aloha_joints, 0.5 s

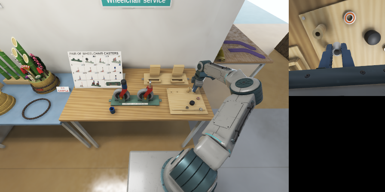R joints 49 76 57 68 -63 66 -71, 660 -240 69, 0 0 -100, -99 17 0, 17. Torso joints 601. Base. Head 0 51. Camera 0 150 799, 63 0 -78, 0 -100 0
[0.851, 1.324, 0.996, 1.189, -1.096, 1.157, -1.236, 0.16, 0.601, 0.000, 0.000, 0.000, 0.000, 0.890]

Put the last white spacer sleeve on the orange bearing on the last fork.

[0.855, 1.119, 1.091, 1.345, -0.996, 1.258, -1.115, 0.00, 0.600, 0.000, 0.000, 0.000, 0.000, 0.890]
